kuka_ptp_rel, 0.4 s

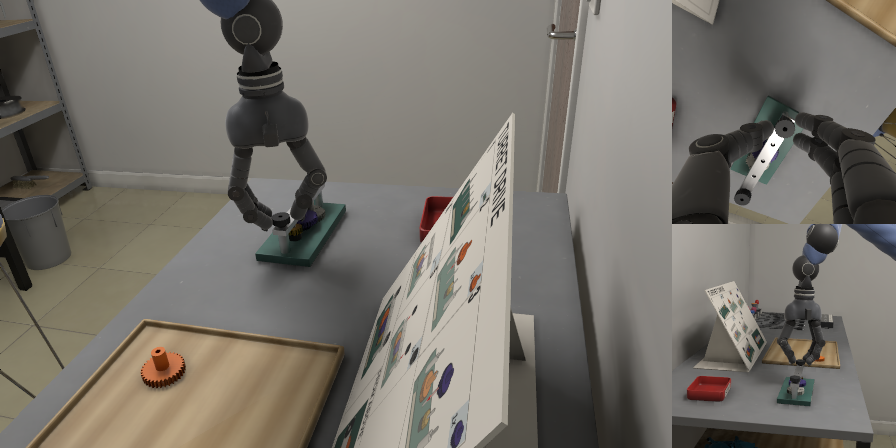R joints 129 21 -124 110 -61 27 -10, 711 -60 907, 1 0 -100, -100 -8 -1, 27, tips 0 -25 176, 15 24 178, -15 24 178. Torso joints 504. Base. Camera 796 -805 1282, -1 88 -48, 100 -4 -8

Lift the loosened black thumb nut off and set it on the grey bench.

PTP_REL {A1 -2.85, A2 1.54, A3 4.01, A4 -0.46, A5 -4.34, A6 -1.20, A7 40.20}
GRIP(26.8)
SET_torso({t1 0.9})
